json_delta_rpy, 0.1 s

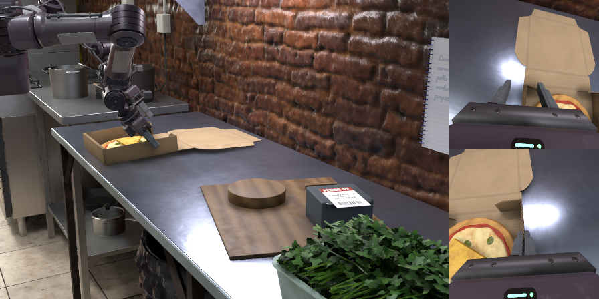R 499 -109 50, 61 1 -80, 0 -100 0, 2. L 565 146 96, 56 -9 -82, 1 -99 12, 56. Base. Camera -115 -1749 519, 45 85 -27, 88 -47 -1

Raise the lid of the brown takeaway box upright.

{"right": {"position": {"x": -0.2, "y": 0.6, "z": 1.6}, "rotation": {"roll": -0.1, "pitch": -0.9, "yaw": -0.1}, "grip": 0.03}, "left": {"position": {"x": 20.2, "y": 8.7, "z": -0.5}, "rotation": {"roll": -5.7, "pitch": -0.2, "yaw": 0.1}}}
